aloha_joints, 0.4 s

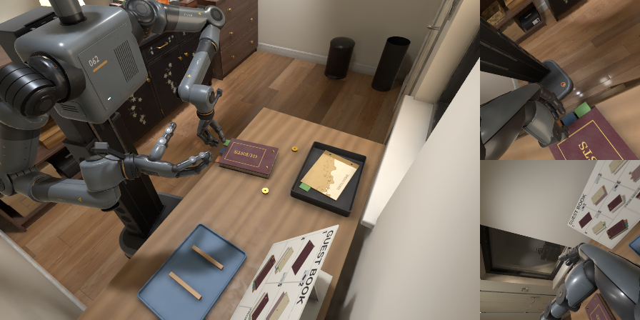R joints -33 22 8 134 -89 33 -127, 429 -170 364, 41 89 21, 87 -32 -38, 96, tips 17 -13 122, 29 106 123, 6 107 125, -18 107 121. L joints 49 65 -92 137 48 -71 -92, 359 139 68, 59 -5 -80, 80 -3 60, 22, tips 17 -28 123, 25 -66 124, 6 -66 124, -13 -40 67. Torso joints 743. Camera 716 -585 812, -24 64 -73, 95 30 -5
[0.859, 1.126, -1.607, 2.398, 0.836, -1.231, -1.613, 0.23, 0.017, -0.028, 0.123, 0.025, -0.066, 0.124, 0.006, -0.066, 0.124, -0.013, -0.040, 0.067, -0.574, 0.386, 0.133, 2.339, -1.559, 0.583, -2.223, 1.00, 0.017, -0.013, 0.122, 0.029, 0.106, 0.123, 0.006, 0.107, 0.125, -0.018, 0.107, 0.121, 0.743]

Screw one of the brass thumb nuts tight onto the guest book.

[0.988, 0.931, -1.414, 2.063, 1.385, -1.355, -1.530, 0.34, 0.017, -0.022, 0.123, 0.025, -0.071, 0.124, 0.006, -0.071, 0.124, -0.013, -0.040, 0.067, -0.576, 0.386, 0.133, 2.340, -1.559, 0.583, -2.223, 1.00, 0.017, -0.013, 0.122, 0.029, 0.106, 0.124, 0.006, 0.107, 0.125, -0.018, 0.107, 0.121, 0.743]
